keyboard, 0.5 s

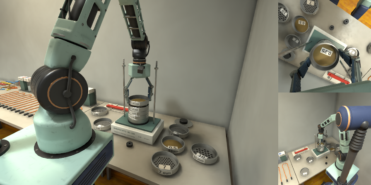R 2 274 739, 0 100 0, -94 0 -33, 107. Base. Camera 465, 0 31 95, 100 -2 0

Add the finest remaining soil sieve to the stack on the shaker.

> f10 x12
